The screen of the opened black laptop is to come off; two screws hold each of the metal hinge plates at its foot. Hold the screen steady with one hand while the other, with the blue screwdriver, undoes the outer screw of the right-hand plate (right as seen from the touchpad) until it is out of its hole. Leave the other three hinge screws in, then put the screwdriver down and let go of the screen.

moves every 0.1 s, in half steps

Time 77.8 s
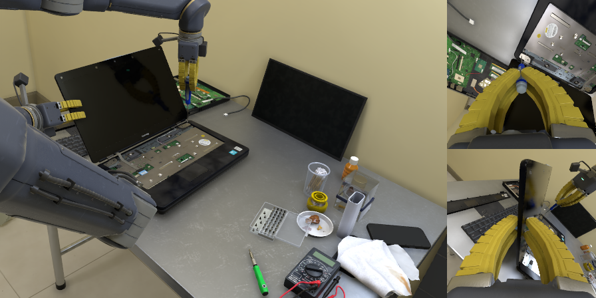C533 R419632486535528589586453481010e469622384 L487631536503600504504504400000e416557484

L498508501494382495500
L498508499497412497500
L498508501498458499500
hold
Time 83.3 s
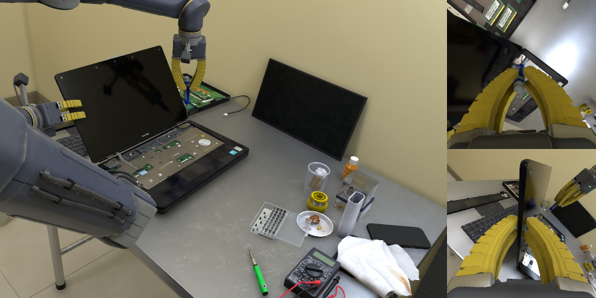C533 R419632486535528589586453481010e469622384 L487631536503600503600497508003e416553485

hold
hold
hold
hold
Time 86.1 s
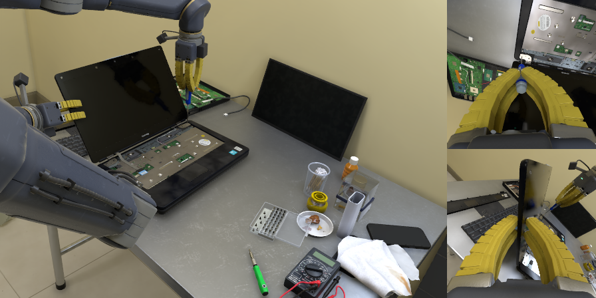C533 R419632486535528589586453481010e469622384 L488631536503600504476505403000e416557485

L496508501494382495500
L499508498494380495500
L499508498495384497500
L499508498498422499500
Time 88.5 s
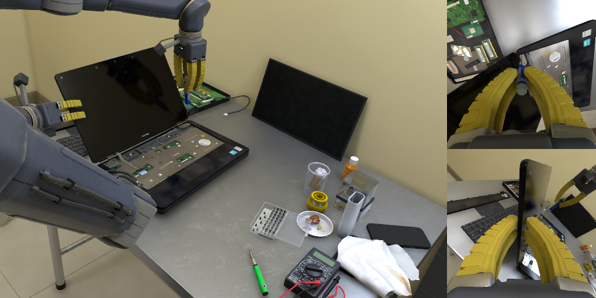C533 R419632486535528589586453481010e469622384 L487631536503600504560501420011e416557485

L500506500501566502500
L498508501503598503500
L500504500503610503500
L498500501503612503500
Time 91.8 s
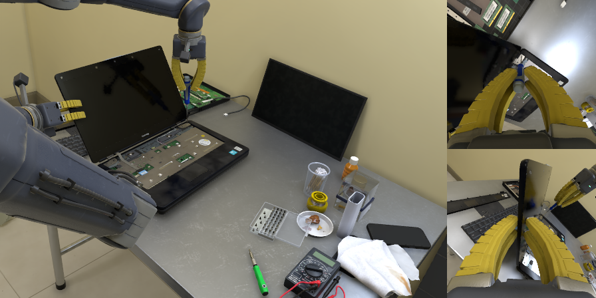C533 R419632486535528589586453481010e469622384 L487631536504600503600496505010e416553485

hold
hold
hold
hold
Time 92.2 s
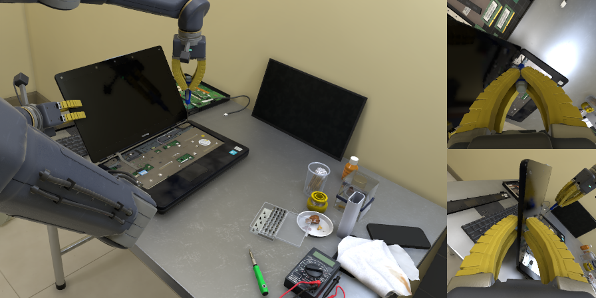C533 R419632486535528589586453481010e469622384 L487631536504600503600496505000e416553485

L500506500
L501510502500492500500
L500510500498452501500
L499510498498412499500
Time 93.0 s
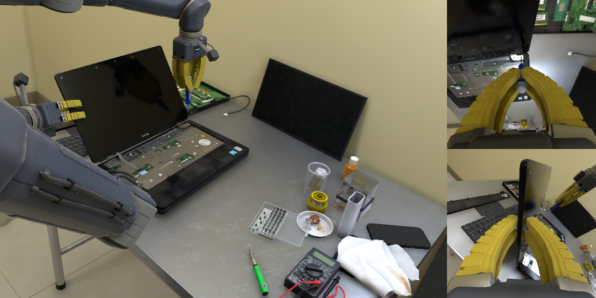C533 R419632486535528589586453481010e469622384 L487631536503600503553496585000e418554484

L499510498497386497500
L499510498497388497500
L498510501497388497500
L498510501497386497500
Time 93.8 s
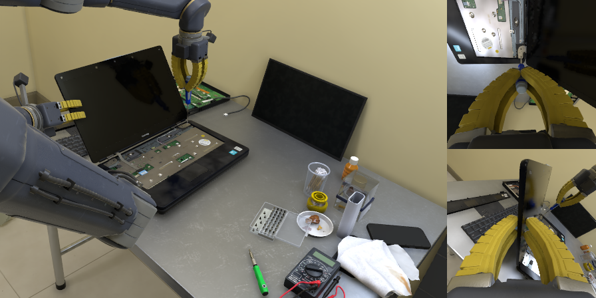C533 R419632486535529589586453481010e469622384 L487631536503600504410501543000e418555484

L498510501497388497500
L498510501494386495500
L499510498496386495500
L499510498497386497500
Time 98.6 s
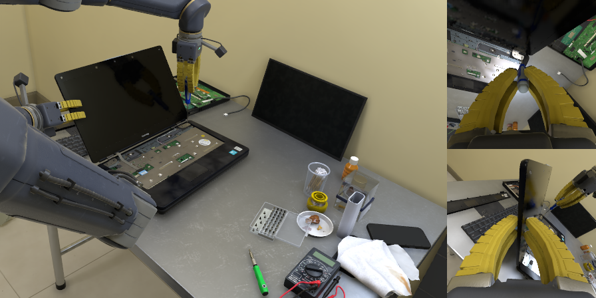C533 R419632486535528589586453481010e469622384 L487631536503600504528496596011e417554485

L498498501503616503500
L500498500503618503500
L500500500504618505500
L502500499504612505500
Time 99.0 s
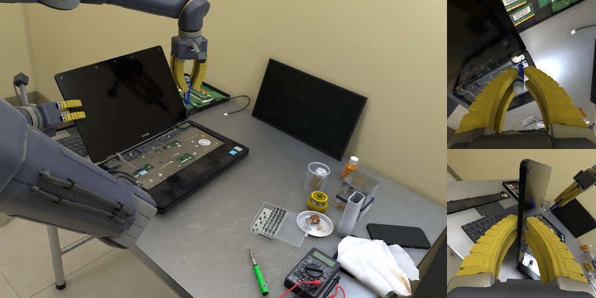C533 R419632486535528589586453481010e469622384 L487631536503600504592496539011e416553485

L500498500503572503500
L500498500500528500500
hold
hold
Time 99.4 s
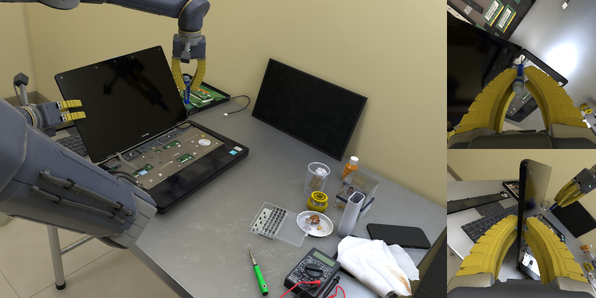C533 R419632486535528589586453481010e469622384 L487631536503600503600497507011e416553485

hold
hold
L500500500500500500489
hold
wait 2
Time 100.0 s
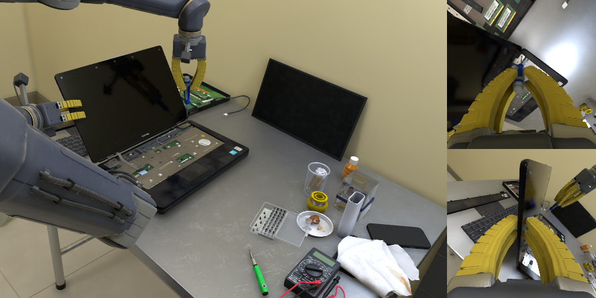C533 R419632486535528589586453481010e469622384 L487631536503600503600497508007e416553485

hold
hold
hold
hold
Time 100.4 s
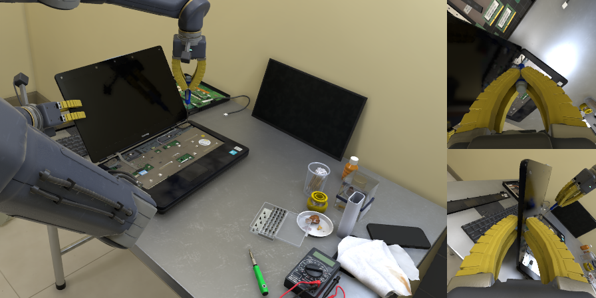C533 R419632486535528589586453481010e469622384 L487631536503600503600496508000e416553485

L500502500
L500508500
L500512500500478500500
L499512498498434499500
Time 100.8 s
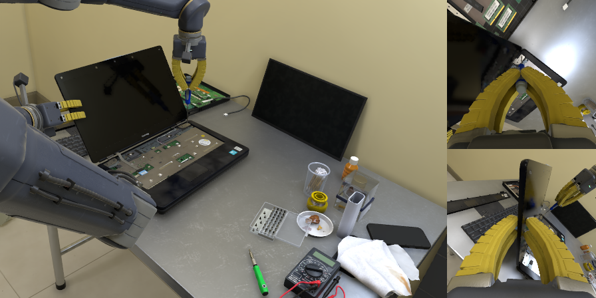C533 R419632486535528589586453481010e469622384 L487631536503600504599496514000e417554485

L499510498497402497500
L498510499497390497500
L498510501497386497500
L498510501497386497500
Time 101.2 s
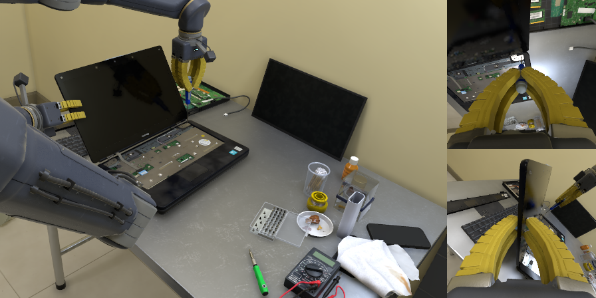C533 R419632486535528589586453481010e469622384 L487631536503600504561495579000e417554485

L499510498497388497500
L499510498496388495500
L499510498496388495500
L498510501495386497500
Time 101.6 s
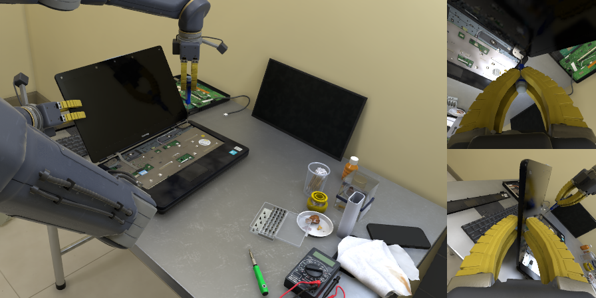C533 R419632486535528589586453481010e469622384 L487631536504600504482497598000e416554485

L498510499495386497500
L498510499497388497500
L496510501497388497500
L500510500497388497500
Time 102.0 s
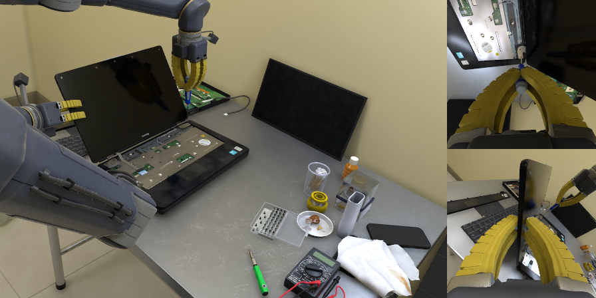C533 R419632486535528589586453481010e469622384 L487631536503600503415501552000e417554485

L499510498497386497500
L498510499497386497500
L498510499497388497500
L499510498495388497500
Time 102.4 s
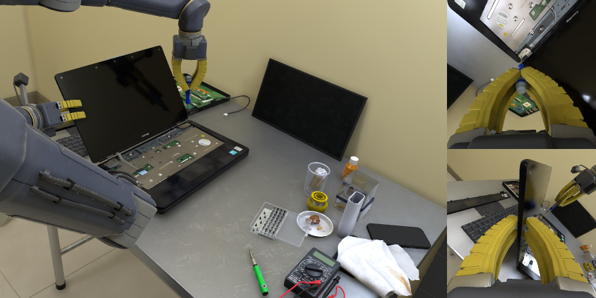C533 R419632486535528589586453481010e469622384 L487631536503600504404504471000e416555485

L498510499495388497500
L498510499497386497500
L498510501497386497500
L499510498497386497500
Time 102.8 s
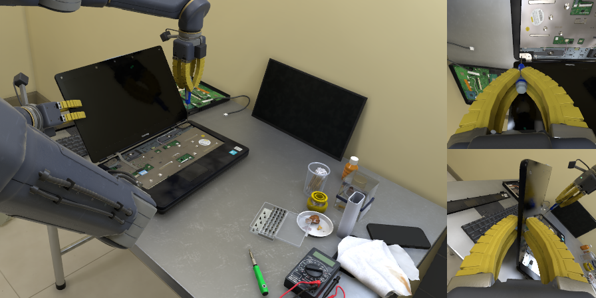C533 R419632486535528589586453481010e469622384 L487631536503600504458505410000e416555485

L499510498497388497500
L498510499497386497500
L498510499494384495500e498516499
L498510499497400497500
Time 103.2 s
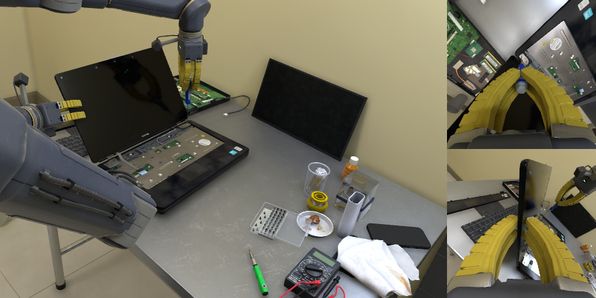C533 R419632486535528589586453481010e469622384 L487631536503600504540502408000e416556485

L498510501498444499500
hold
hold
hold
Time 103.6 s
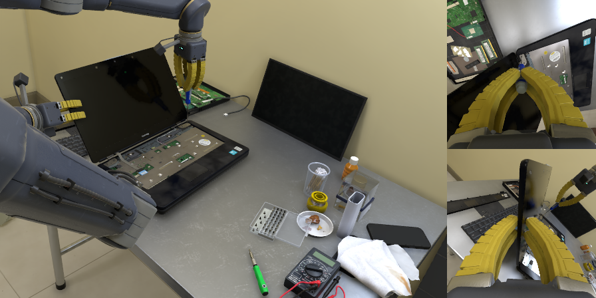C533 R419632486535528589586453481010e469622384 L487631536503600503561501421000e417557484

L500500500
hold
hold
L500502500
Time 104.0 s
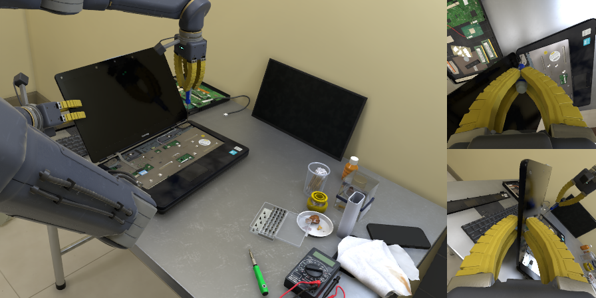C533 R419632486535528589586453481010e469622384 L487631536503600503561501421000e417557484

L500502500500500500510
L500502500500500500504
hold
hold
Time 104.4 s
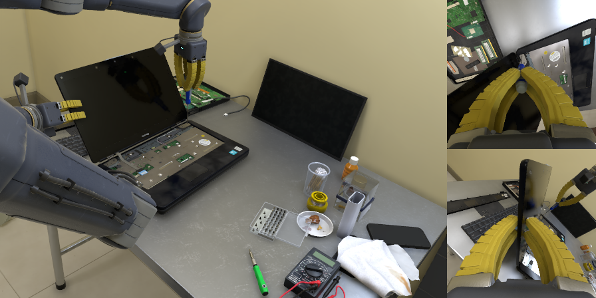C533 R419632486535528589586453481010e469622384 L487631536503600503561501421000e417557484

hold
hold
L500500500500510500500
L498504501502552501500
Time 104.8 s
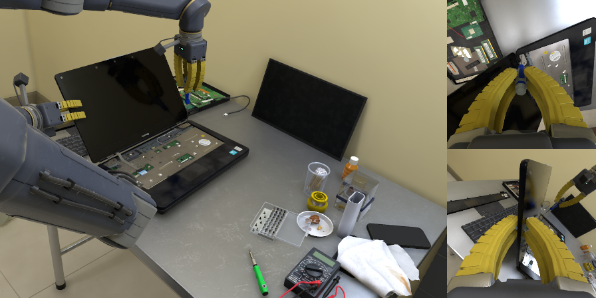C533 R419632486535528589586453481010e469622384 L487631536503600503558501419011e417557484

L498506499503592503500
L499504498503610503500
L502500499503614503500
L500500500503616503500
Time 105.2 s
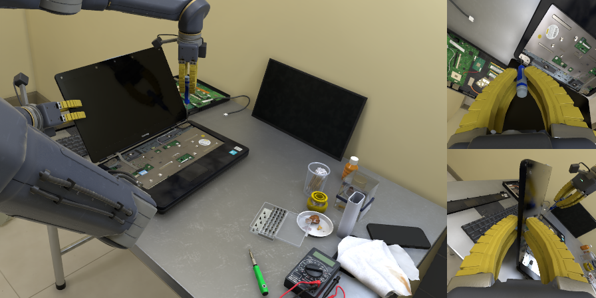C533 R419632486535528589586453481010e469622384 L487632536503600503486504401011e416557485

L500500500503614503500
L500498500504614505500
L500498500506614505500
L502498499505614503500
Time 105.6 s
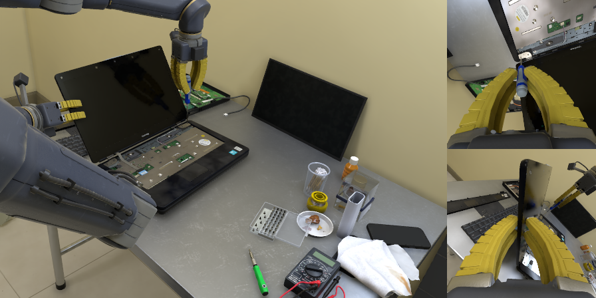C533 R419632486535529589586453481010e468622384 L487632536503600504416504446011e416556485

L498500501503614503500
L502498499503614503500
L500498500503614503500
L500498500504614505500
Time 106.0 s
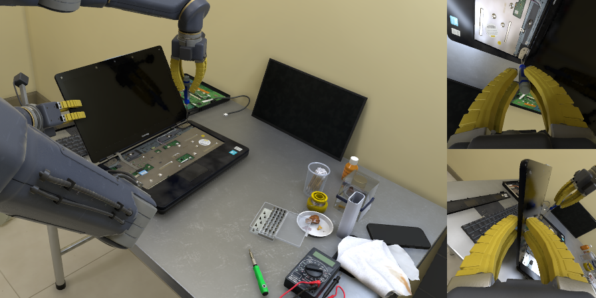C533 R419632486535528589586453481010e469622384 L487631536503600503404502528011e416555485

L500498500504614505500
L500498500503614503500
L498500501503614503500
L500500500503614503500
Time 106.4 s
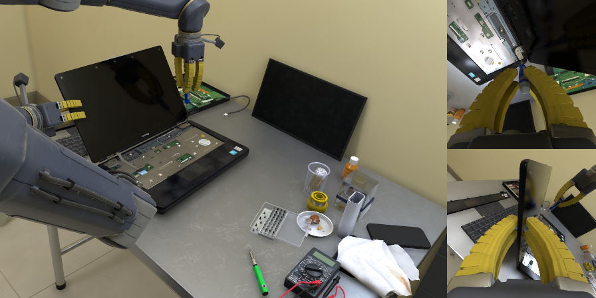C533 R419632486535528589586453481010e469622384 L487631536503600503458498591011e416554485

L502498499503614503500
L500498500503614503500
L498500501505614503500
L500500500506614505500
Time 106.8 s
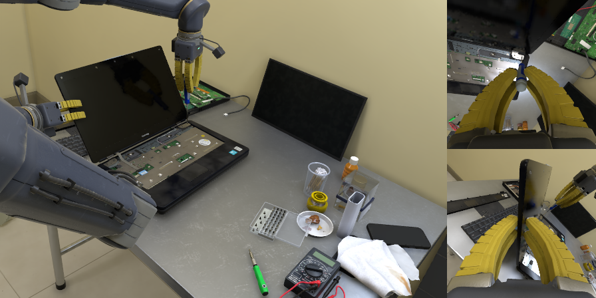C533 R419632486535529589586453481010e469622384 L487631536504600504541495591011e415554486

L500498500504614505500
L502498499504614505500
L500498500503614503500
L500498500503614503500
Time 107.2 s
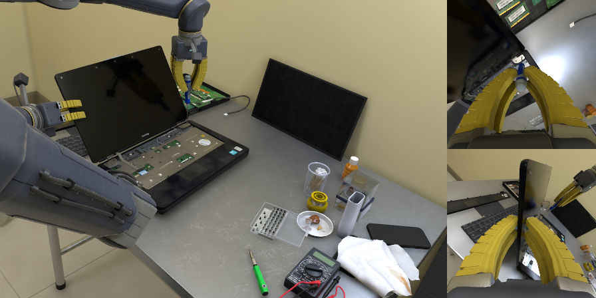C533 R419632486535528589586453481010e469622384 L487631536503600504596496528011e416553486

L500498500503602503500
L500500500503562503500
hold
L500500500500502500500
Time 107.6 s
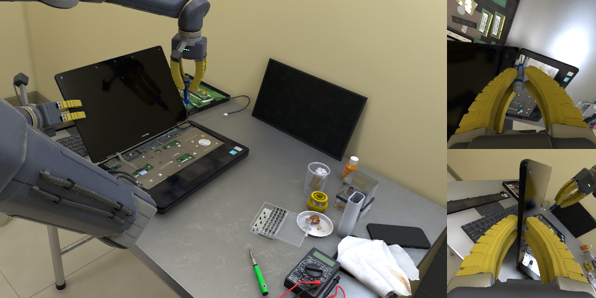C533 R419632486535528589586453481010e469622384 L487631536503600504598498480011e416553486

hold
L500500500500500500489
hold
hold
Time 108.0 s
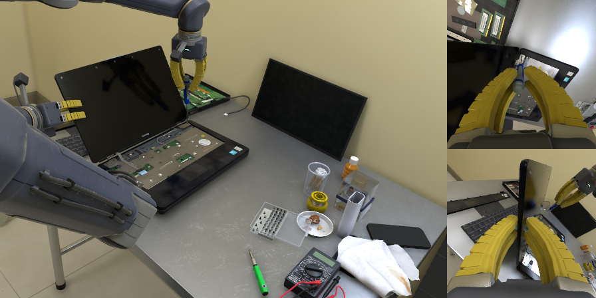C533 R419632486535528589586453481010e469622384 L487631536503600504598497480010e416553486

hold
hold
hold
hold
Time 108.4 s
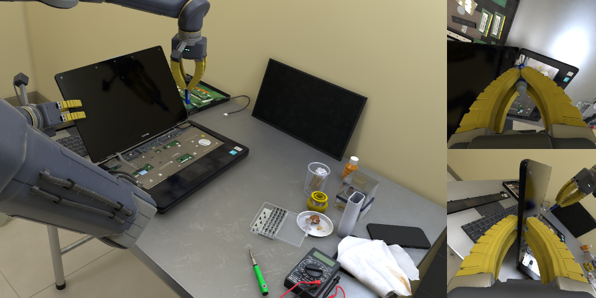C533 R419632486535528589586453481010e469622384 L487631536503600504598497480000e416553486

L500506500
L500510500498488501500
L500510500498448499500
L499510498495408497500
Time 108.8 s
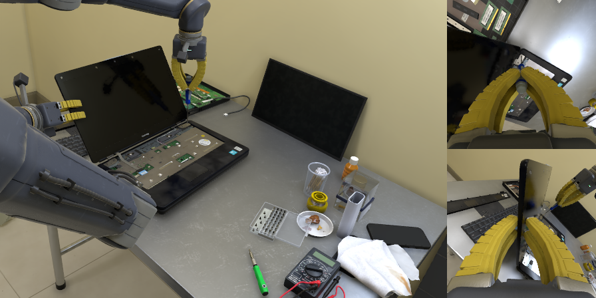C533 R419632486535528589586453481010e468622384 L487631536503600503600496506000e417553485

L498510499495388497500
L499510498495384497500
L498510499497384497500
L498510501497386497500
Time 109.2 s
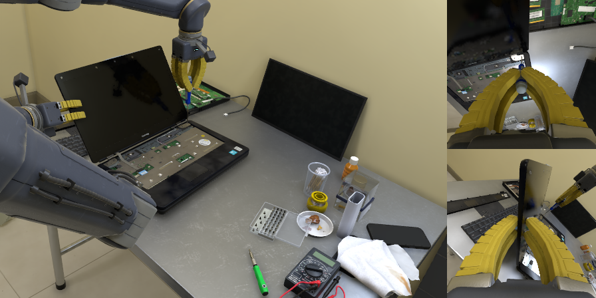C533 R419632486535528589586453481010e469622384 L487631536503600504562495579000e417554485

L498510501495386497500
L499510498495384497500
L498510499495384497500
L498510499497384497500
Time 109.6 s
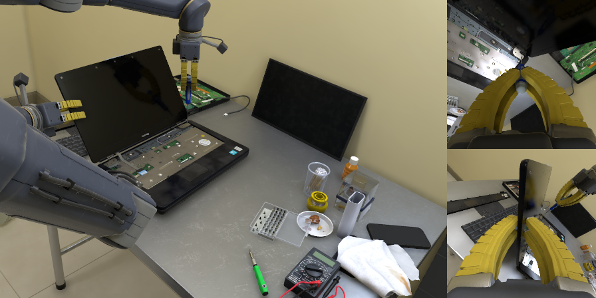C533 R419632486535528589586453481010e469622384 L487631536503600503481498598000e418554484

L498510499497384497500
L498510499495384497500
L498510499495386497500
L498510499495386497500
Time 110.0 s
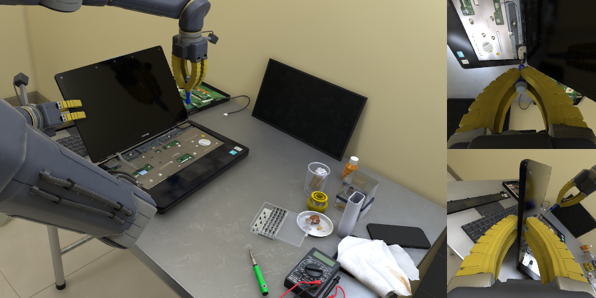C533 R419632486535528589586453481010e469622384 L487631536503600503414501551000e417554484

L498510501497384497500
L498510501497384497500
L498510499495384497500
L498510499495384497500
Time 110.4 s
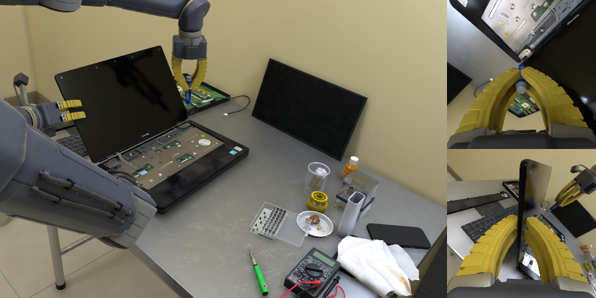C533 R419632486535528589586453481010e469622384 L487631536504600503405504468000e417555485

L498510499495386497500
L498510499495386497500
L498510501495384497500
L498510499495384497500
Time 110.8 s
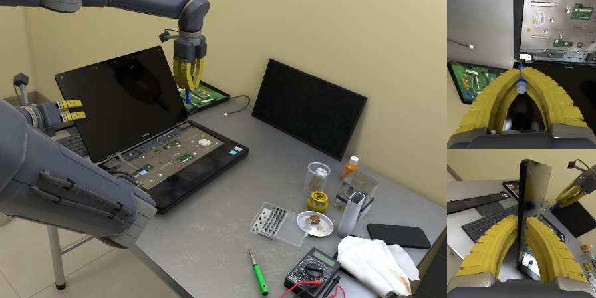C533 R419632486535528589586453481010e469622384 L487631536504600503462504408000e417555485

L498510499495386497500
L498510499495386497500
L499510498496384499500
L498510499496396499500
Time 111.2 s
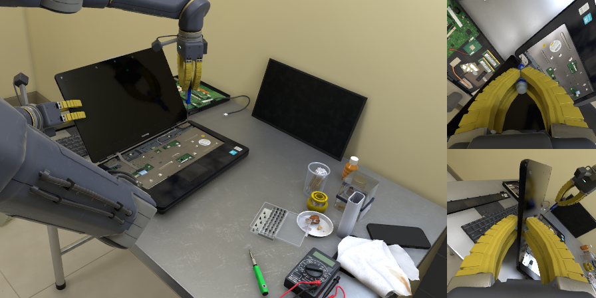C533 R419632486535528589586453481010e469622384 L487631536503600503544501410000e417555484

L498510499498436499500e496514501
hold
hold
hold
L498506499
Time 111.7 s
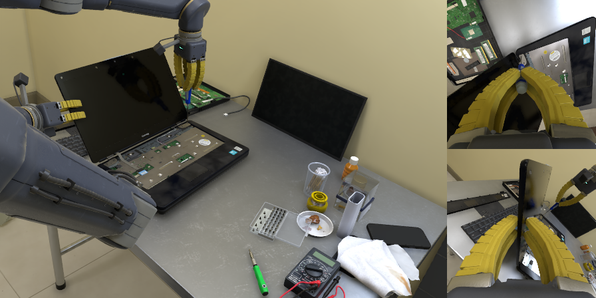C533 R419632486535528589586453481010e469622384 L487631536504600503559500419000e416556485

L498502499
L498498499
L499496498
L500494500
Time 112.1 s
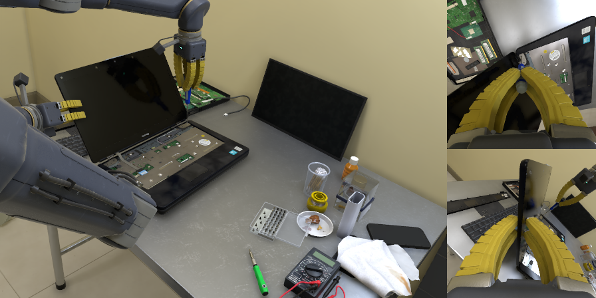C533 R419632486535528589586453481010e469622384 L487630536503600503559500419000e415556485

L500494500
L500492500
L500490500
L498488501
